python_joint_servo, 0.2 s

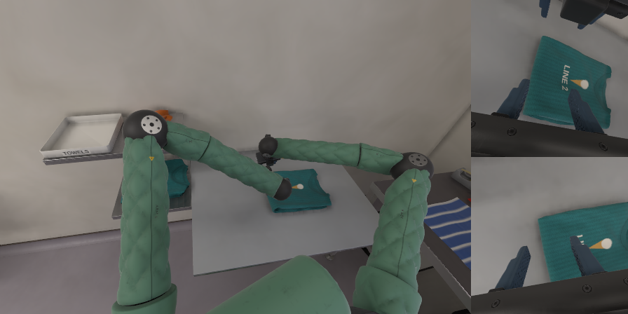R joints 110 41 -108 110 -106 81 65, 816 -179 193, 43 -18 -89, 3 -98 21, 60. L joints 127 6 -120 119 62 -59 -46, 673 -184 188, 68 -17 -71, 4 -96 26, 58. Torso joints 587. Base. Camera 33 79 966, 74 -8 -67, -10 -99 2
right.servo_j([1.921, 0.724, -1.879, 1.921, -1.845, 1.415, 1.139])
right.gripper.move(0.060)
left.servo_j([2.211, 0.103, -2.101, 2.070, 1.074, -1.025, -0.800])
left.gripper.move(0.058)
torso.move(0.587)
base.move(0.000, 0.000, 0.000)

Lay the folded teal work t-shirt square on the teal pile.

left.servo_j([2.210, 0.104, -2.099, 2.070, 1.074, -1.027, -0.800])
torso.move(0.561)
